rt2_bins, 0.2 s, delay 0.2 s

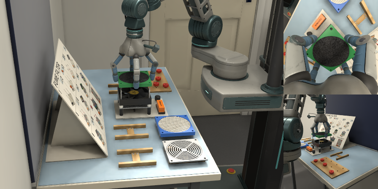R 471 126 140, 0 0 -100, 100 3 0, 114, tips 0 -65 157, 66 0 157, 0 68 157, -67 0 158. Base. Camera 564 1417 696, -8 -90 -44, -100 9 1

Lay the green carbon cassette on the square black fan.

0 128 128 124 128 128 128 97 128 128 128 128 128 128 128 128 128 128 128 128 128 128 128
